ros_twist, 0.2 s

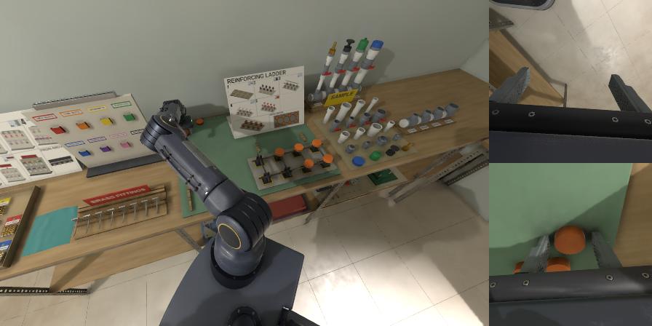R 595 -590 25, 19 -24 -95, 78 63 0, 58. L 316 363 263, 0 0 -100, 0 100 0, 110. Base. Head -66 54. Camera 3 -67 745, 24 -53 -81, -91 -41 0

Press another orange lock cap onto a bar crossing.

right_twist: {linear: {x: 0.000, y: 0.000, z: 0.000}, angular: {x: -0.01, y: 0.00, z: 0.01}}
right_gripper: {position: 0.058}
left_twist: {linear: {x: 0.000, y: 0.000, z: 0.000}, angular: {x: 0.00, y: 0.00, z: 0.00}}
left_gripper: {position: 0.110}
cmd_vel: {linear: {x: 0.000, y: 0.000}, angular: {z: 0.00}}
head: {pan: 0.00, tilt: 0.00}
